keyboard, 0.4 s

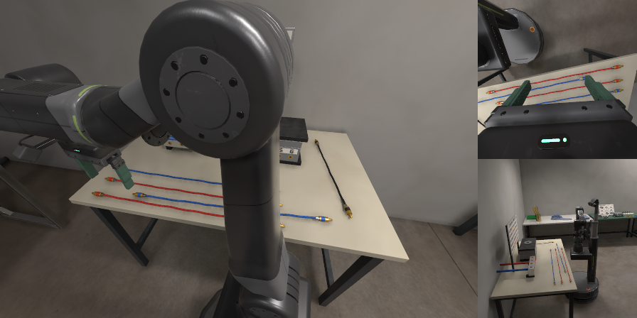R -330 337 326, 0 100 0, -95 0 32, 110. Base. Camera 625, 0 64 77, 100 0 0

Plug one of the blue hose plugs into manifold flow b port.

> f35
